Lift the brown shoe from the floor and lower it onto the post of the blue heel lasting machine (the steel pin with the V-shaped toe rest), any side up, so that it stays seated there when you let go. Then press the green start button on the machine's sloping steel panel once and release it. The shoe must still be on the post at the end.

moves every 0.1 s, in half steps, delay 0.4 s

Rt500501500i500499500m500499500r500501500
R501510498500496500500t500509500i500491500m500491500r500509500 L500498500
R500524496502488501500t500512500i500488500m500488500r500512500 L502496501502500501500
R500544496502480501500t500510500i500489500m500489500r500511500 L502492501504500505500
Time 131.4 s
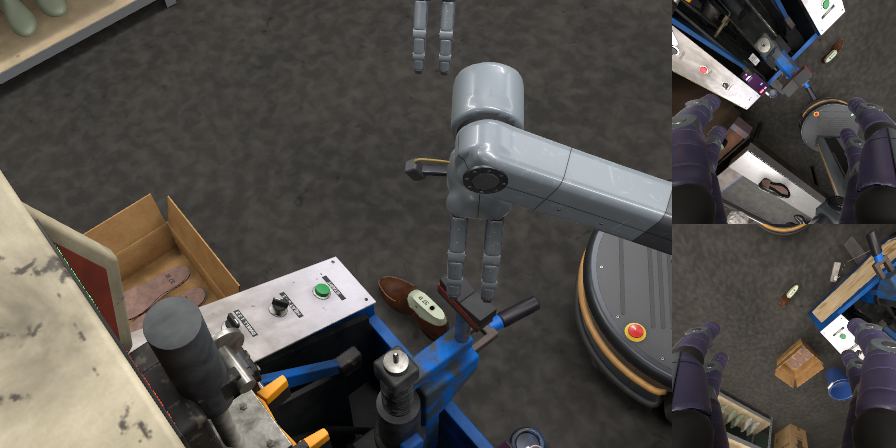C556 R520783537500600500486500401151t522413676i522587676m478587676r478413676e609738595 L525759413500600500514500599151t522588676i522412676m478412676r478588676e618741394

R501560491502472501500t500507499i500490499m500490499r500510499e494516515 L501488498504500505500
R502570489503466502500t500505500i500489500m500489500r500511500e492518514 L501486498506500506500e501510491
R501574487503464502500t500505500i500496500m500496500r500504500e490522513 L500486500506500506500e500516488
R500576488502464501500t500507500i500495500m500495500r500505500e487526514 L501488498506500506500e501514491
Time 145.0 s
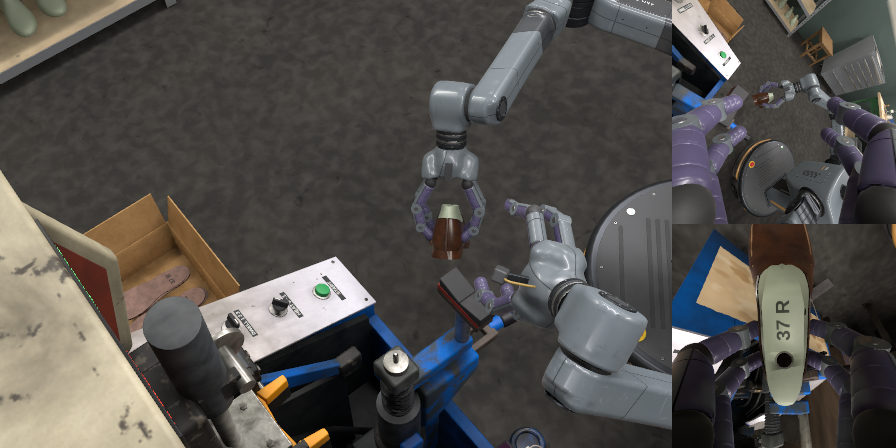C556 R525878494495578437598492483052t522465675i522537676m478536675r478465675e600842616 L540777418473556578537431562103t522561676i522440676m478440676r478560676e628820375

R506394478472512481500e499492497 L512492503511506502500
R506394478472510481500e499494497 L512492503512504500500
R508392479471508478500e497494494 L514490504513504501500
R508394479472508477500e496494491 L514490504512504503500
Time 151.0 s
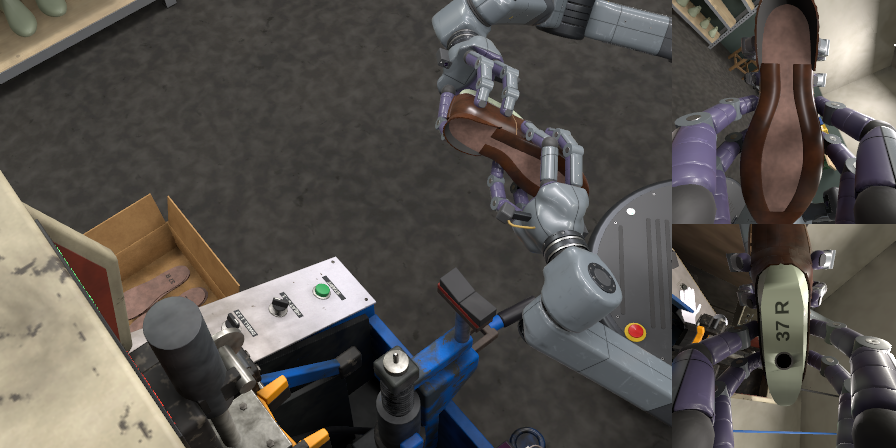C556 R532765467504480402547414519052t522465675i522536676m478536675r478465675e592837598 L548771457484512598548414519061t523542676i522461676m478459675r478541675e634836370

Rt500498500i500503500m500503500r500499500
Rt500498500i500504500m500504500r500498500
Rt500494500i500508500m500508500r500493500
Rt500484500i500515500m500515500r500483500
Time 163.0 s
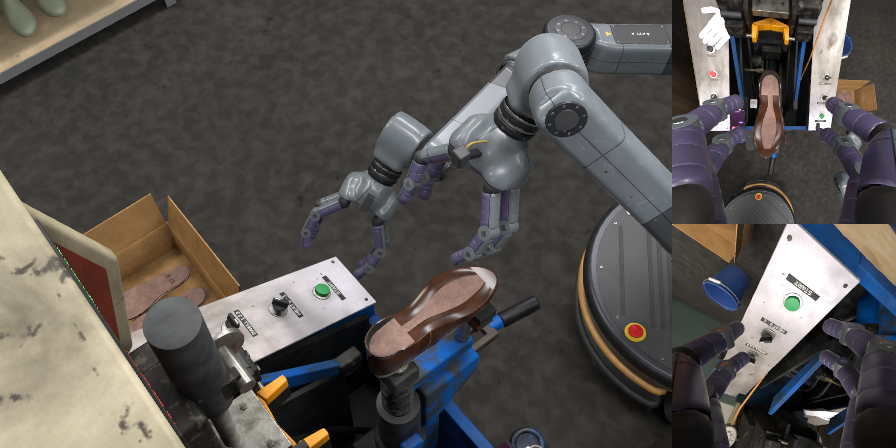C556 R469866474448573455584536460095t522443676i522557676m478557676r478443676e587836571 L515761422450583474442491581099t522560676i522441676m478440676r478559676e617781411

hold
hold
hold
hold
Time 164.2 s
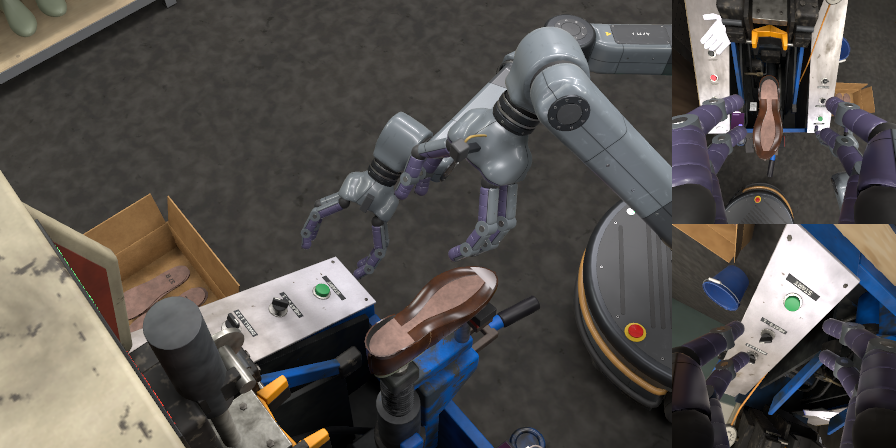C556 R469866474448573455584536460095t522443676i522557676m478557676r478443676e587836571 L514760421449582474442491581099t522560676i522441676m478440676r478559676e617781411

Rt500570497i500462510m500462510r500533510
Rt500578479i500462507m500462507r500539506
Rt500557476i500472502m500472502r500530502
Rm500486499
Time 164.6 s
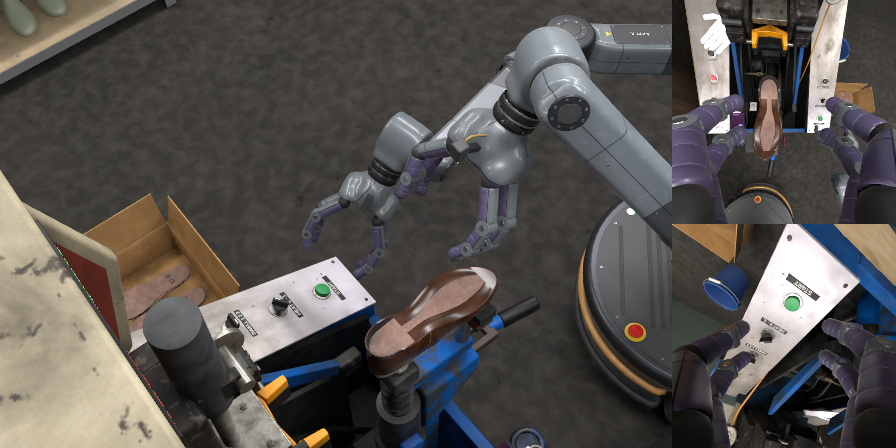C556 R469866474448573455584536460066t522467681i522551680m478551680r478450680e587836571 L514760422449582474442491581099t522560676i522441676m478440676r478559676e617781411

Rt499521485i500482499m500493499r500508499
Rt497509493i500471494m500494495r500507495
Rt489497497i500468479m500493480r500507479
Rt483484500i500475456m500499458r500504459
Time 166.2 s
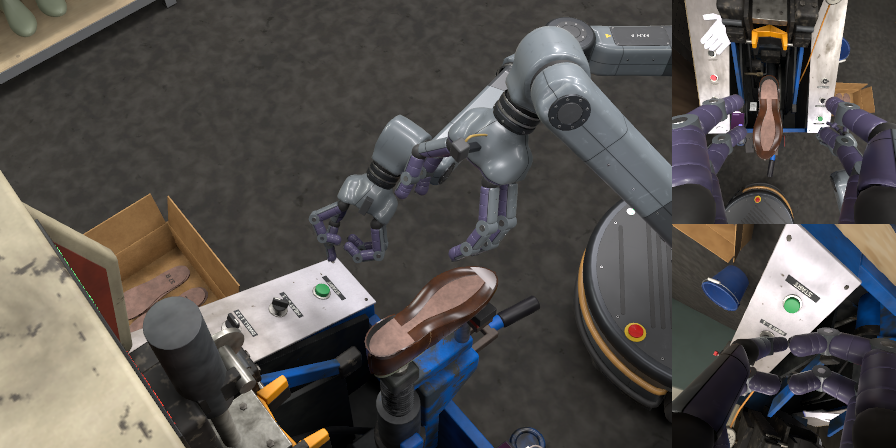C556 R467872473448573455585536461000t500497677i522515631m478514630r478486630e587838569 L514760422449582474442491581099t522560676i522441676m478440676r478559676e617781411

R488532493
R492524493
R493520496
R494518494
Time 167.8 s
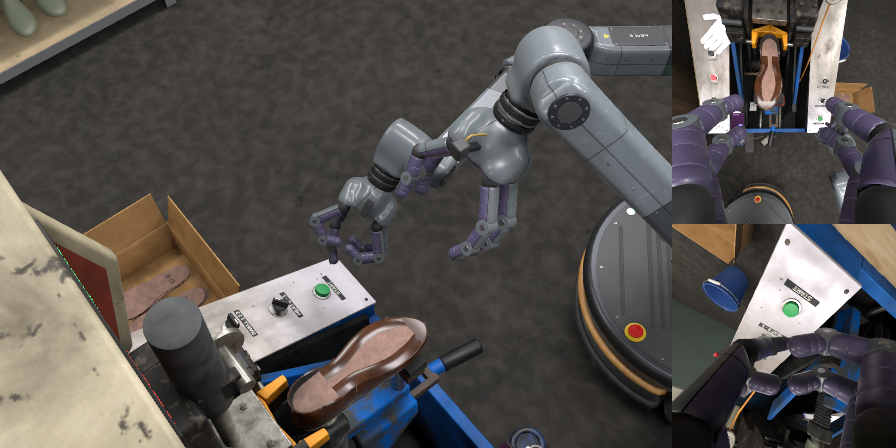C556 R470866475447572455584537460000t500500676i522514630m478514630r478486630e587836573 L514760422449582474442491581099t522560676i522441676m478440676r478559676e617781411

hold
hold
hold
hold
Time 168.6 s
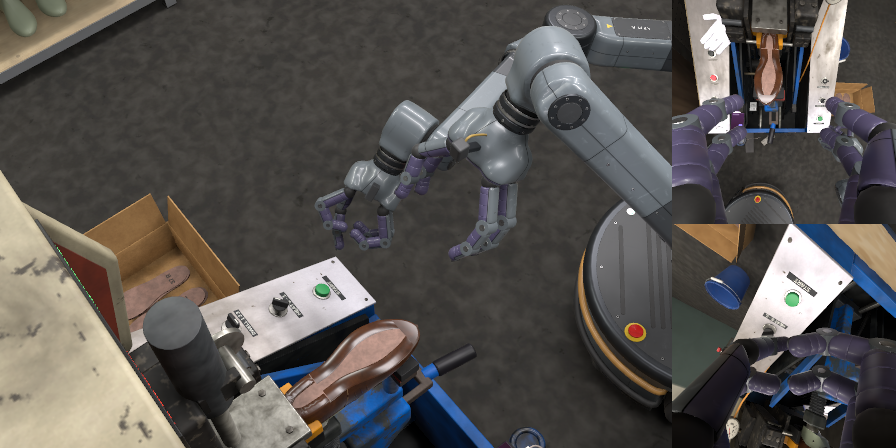C556 R472861476448573455584536460000t500500676i522514630m478514630r478486630e587833575 L514760422449582474442491581099t522560676i522441676m478440676r478559676e617781411

hold
hold
hold
hold
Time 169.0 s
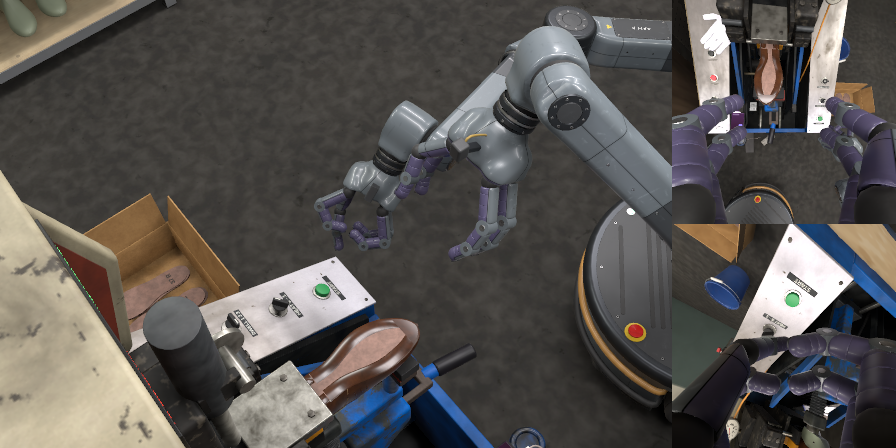C556 R472861476448573455584536460000t500500676i522514630m478514630r478486630e587834575 L514760422449582474442491581099t522560676i522441676m478440676r478559676e617781411

hold
hold
hold
hold
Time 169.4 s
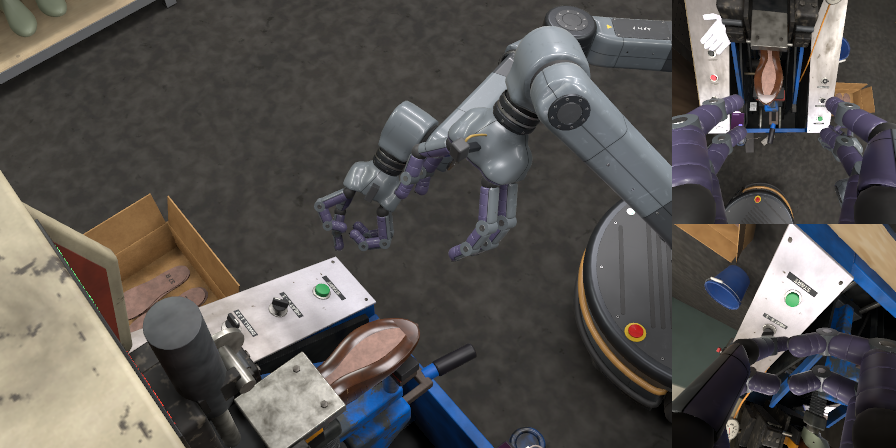C556 R472861476448573455584536460000t500500676i522514630m478514630r478486630e587834575 L514760422449582474442491581099t522560676i522441676m478440676r478559676e617781411

hold
hold
hold
hold
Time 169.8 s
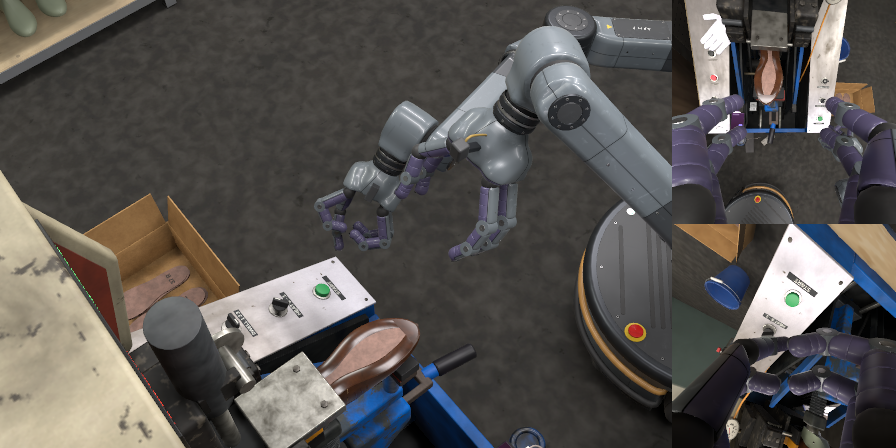C556 R472861476448573455584536460000t500500676i522514630m478514630r478486630e587834575 L514760422449582474442491581099t522560676i522441676m478440676r478559676e617781411

hold
hold
hold
hold
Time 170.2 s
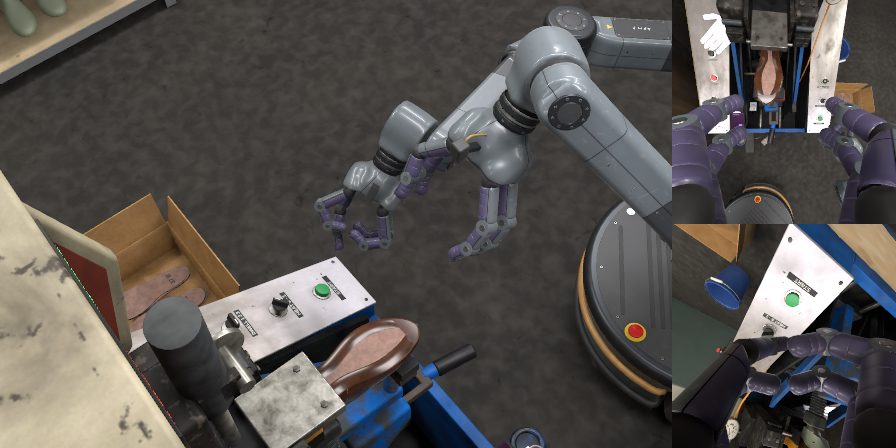C556 R472861476448573455584536460000t500500676i522514630m478514630r478486630e587834575 L514760422449582474442491581099t522560676i522441676m478440676r478559676e617781411

hold
hold
hold
hold
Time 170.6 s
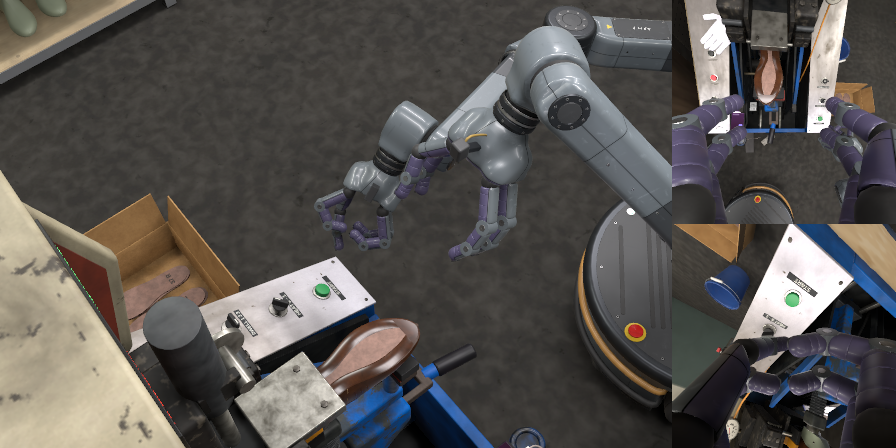C556 R472861476448573455584536460000t500500676i522514630m478514630r478486630e587834575 L514760422449582474442491581099t522560676i522441676m478440676r478559676e617781411

hold
hold
hold
hold
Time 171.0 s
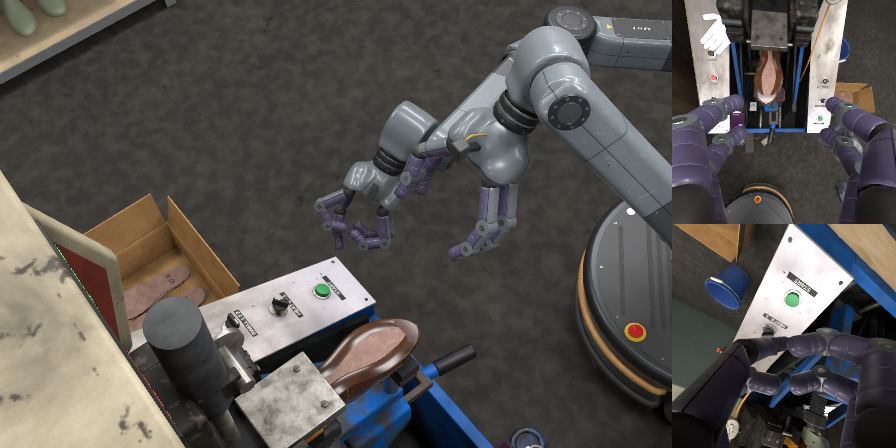C556 R472861476448573455584536460000t500500676i522514630m478514630r478486630e587834575 L514760422449582474442491581099t522560676i522441676m478440676r478559676e617781411

hold
hold
hold
hold
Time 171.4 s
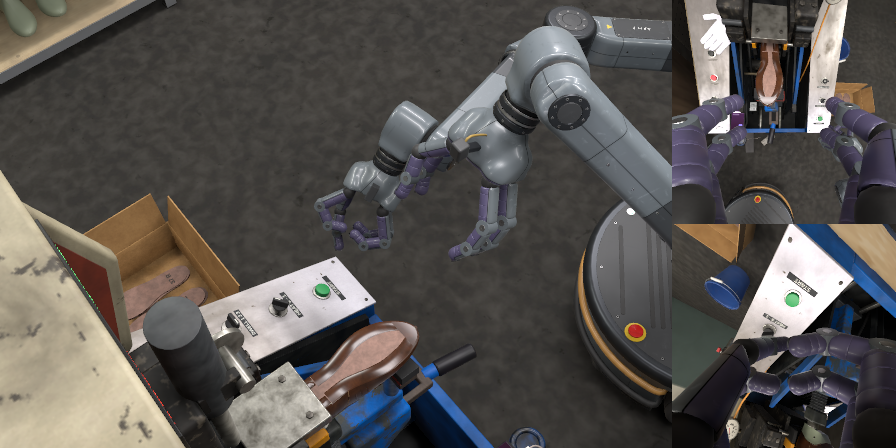C556 R472861476448573455584536460000t500500676i522514630m478514630r478486630e587834575 L514760422449582474442491581099t522560676i522441676m478440676r478559676e617781411

hold
hold
hold
hold
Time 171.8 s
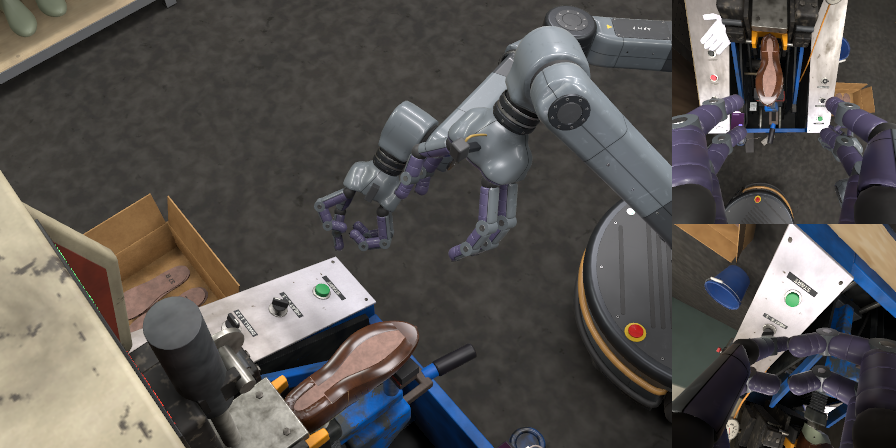C556 R472861476448573455584536460000t500500676i522514630m478514630r478486630e587834575 L514760422449582474442491581099t522560676i522441676m478440676r478559676e617781411

hold
hold
hold
hold
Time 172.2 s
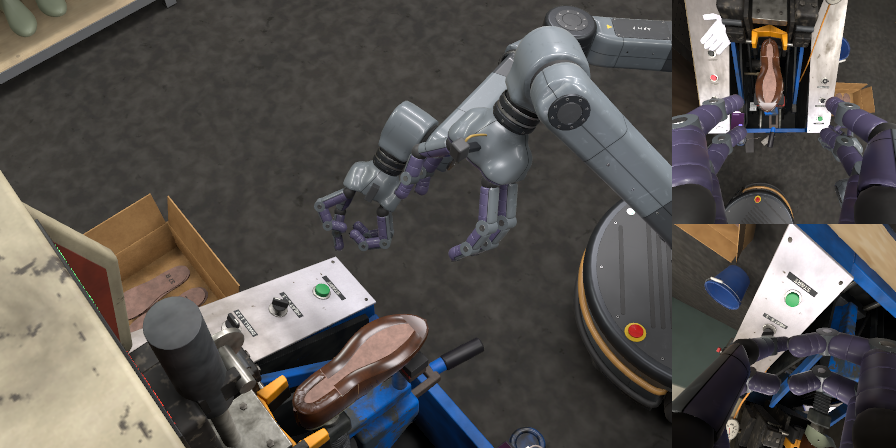C556 R472861476448573455584536460000t500500676i522514630m478514630r478486630e587834575 L514760422449582474442491581099t522560676i522441676m478440676r478559676e617781411

hold
hold
hold
hold
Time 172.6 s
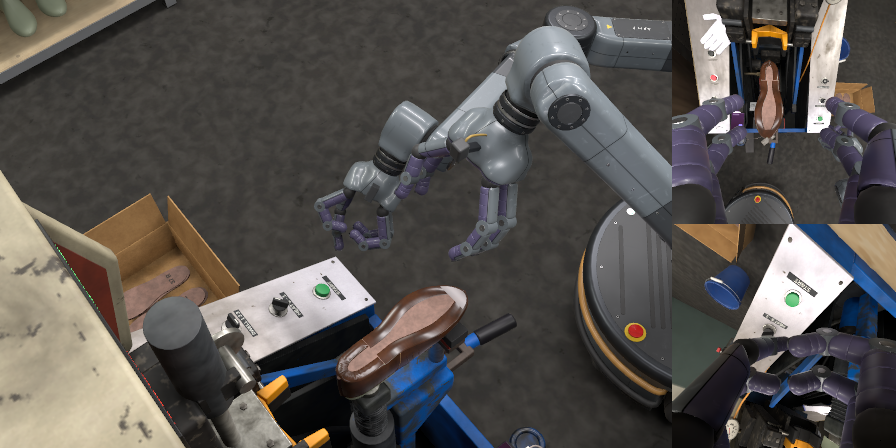C556 R472861476448573455584536460000t500500676i522514630m478514630r478486630e587834575 L514760422449582474442491581099t522560676i522441676m478440676r478559676e617781411

hold
hold
hold
hold
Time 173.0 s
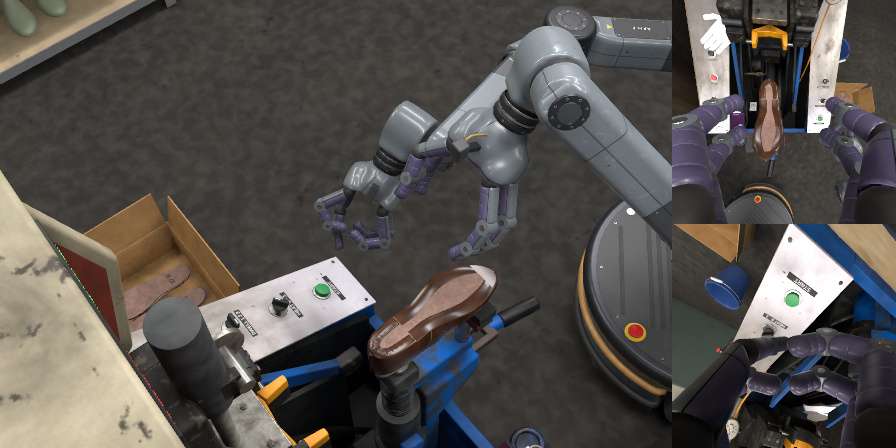C556 R472861476448573455584536460000t500500676i522514630m478514630r478486630e587834575 L514760422449582474442491581099t522560676i522441676m478440676r478559676e617781411

hold
hold
hold
hold
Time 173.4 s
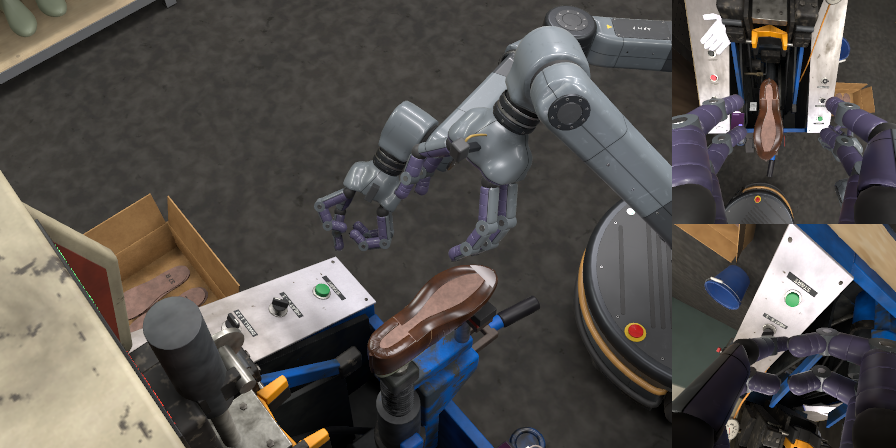C556 R472861476448573455584536460000t500500676i522514630m478514630r478486630e587834575 L514760422449582474442491581099t522560676i522441676m478440676r478559676e617781411

hold
hold
hold
hold
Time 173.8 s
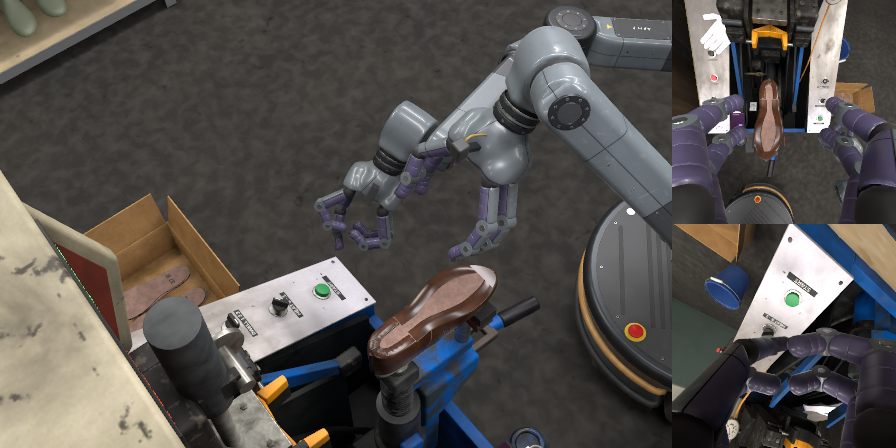C556 R472861476448573455584536460000t500500676i522514630m478514630r478486630e587834575 L514760422449582474442491581099t522560676i522441676m478440676r478559676e617781411

hold
hold
hold
hold
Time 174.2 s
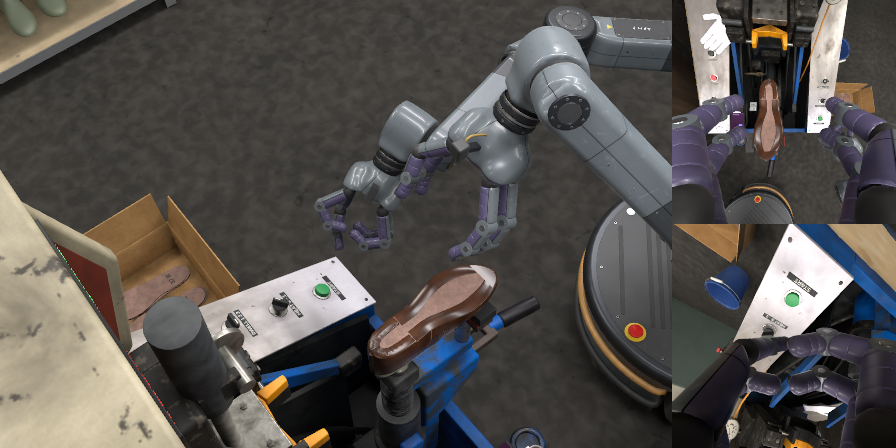C556 R472861476448573455584536460000t500500676i522514630m478514630r478486630e587834575 L514760422449582474442491581099t522560676i522441676m478440676r478559676e617781411

hold
hold
hold
hold
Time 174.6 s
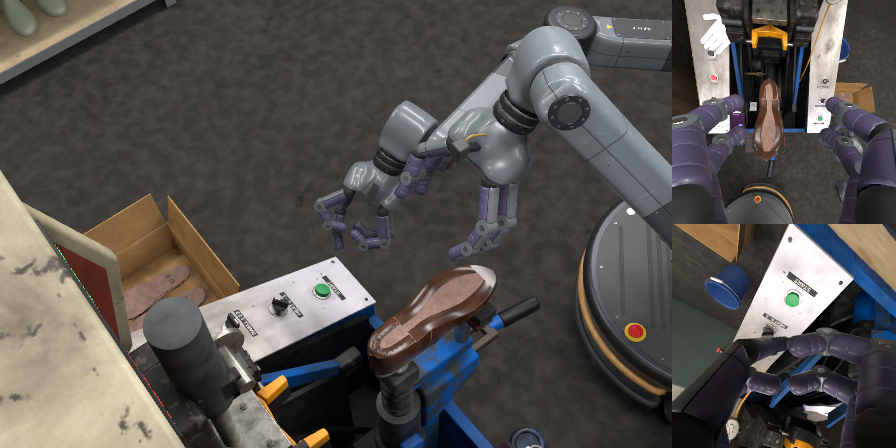C556 R472861476448573455584536460000t500500676i522514630m478514630r478486630e587834575 L514760422449582474442491581099t522560676i522441676m478440676r478559676e617781411

hold
hold
hold
hold
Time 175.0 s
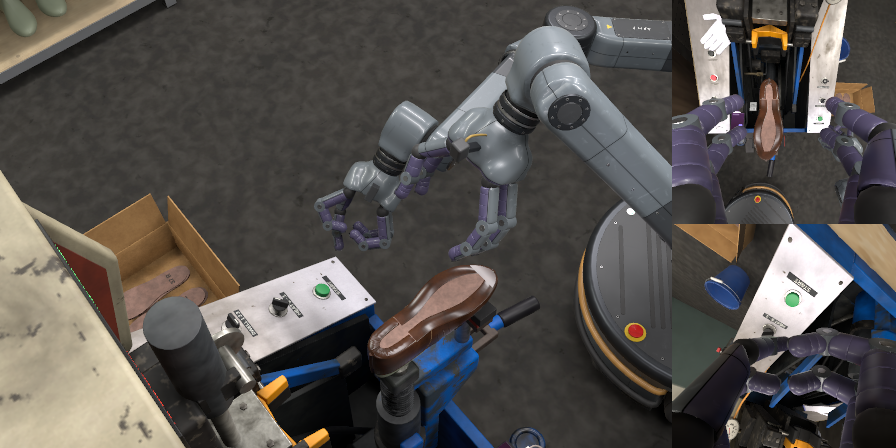C556 R472861476448573455584536460000t500500676i522514630m478514630r478486630e587834575 L514760422449582474442491581099t522560676i522441676m478440676r478559676e617781411

hold
hold
hold
hold
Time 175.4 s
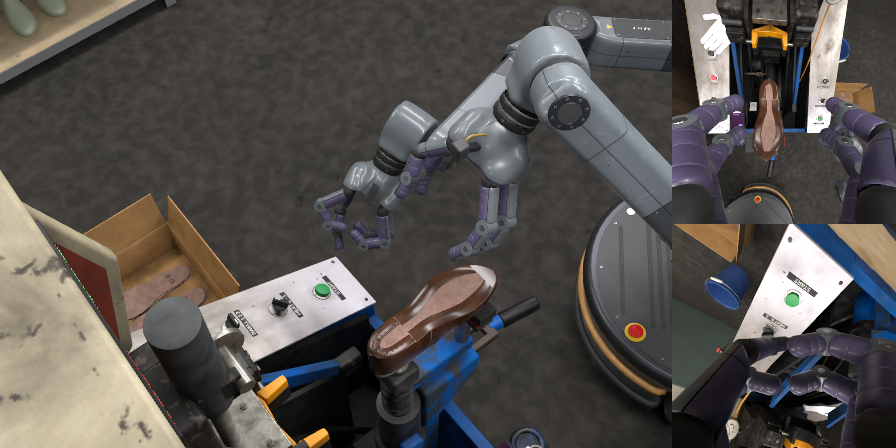C556 R472861476448573455584536460000t500500676i522514630m478514630r478486630e587834575 L514760422449582474442491581099t522560676i522441676m478440676r478559676e617781411

done
